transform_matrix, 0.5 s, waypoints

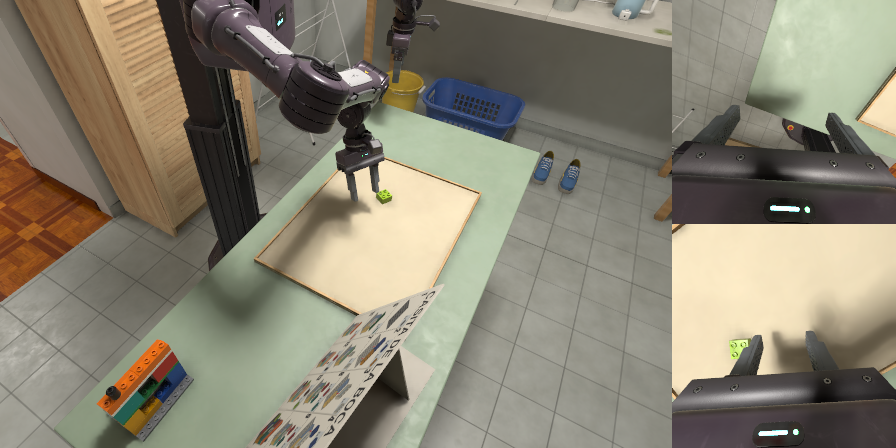R 388 -198 83, 23 -25 -94, -72 -69 1, 54. L 403 281 177, 0 0 -100, 0 -100 0, 110. Base. Camera 478 -962 795, -14 66 -74, 97 22 1
right matrix: 0.651 -0.722 0.233 0.388 -0.677 -0.692 -0.251 -0.198 0.343 0.006 -0.939 0.083; gripper: 0.054
left matrix: 1.000 -0.001 -0.002 0.403 -0.001 -1.000 -0.001 0.281 -0.002 0.001 -1.000 0.177; gripper: 0.110
base: 0.000 0.000 0.000

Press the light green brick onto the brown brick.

right matrix: 0.640 -0.734 0.228 0.432 -0.688 -0.679 -0.256 -0.136 0.343 0.007 -0.939 0.064
left matrix: 1.000 -0.001 -0.002 0.403 -0.001 -1.000 -0.002 0.282 -0.002 0.002 -1.000 0.177
